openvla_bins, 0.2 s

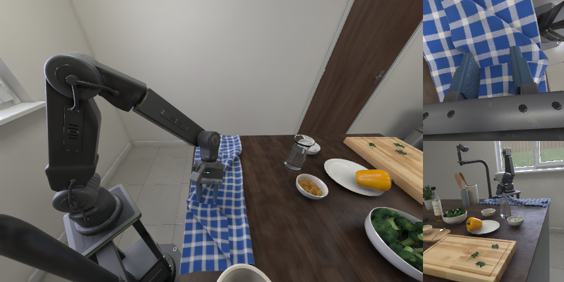R -14 179 462, -4 99 9, -99 -5 11, 40. Camera 492, 0 -81 -59

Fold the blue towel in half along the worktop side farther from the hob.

131 131 133 115 103 116 109
